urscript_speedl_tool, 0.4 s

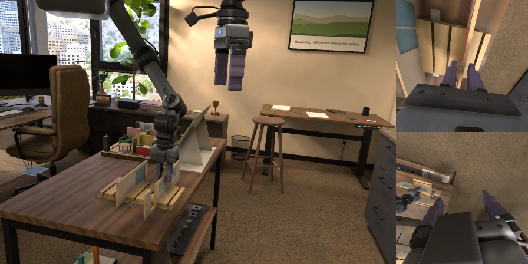R 70 64 705, 0 100 0, 22 0 -98, 94. L -102 459 1064, 0 100 0, 97 0 -26, 28. Base. Camera 544, 1 25 97, 100 -5 0

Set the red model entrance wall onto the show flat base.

speedl(in_tool([0.000, 0.000, 0.000, 0.00, 0.00, 0.00]), a=5) # right
rq_move(0) # right
speedl(in_tool([-0.001, 0.001, 0.000, 0.00, 0.00, -0.02]), a=5) # left
rq_move(255) # left
set_base([0.000, 0.000, 0.000])
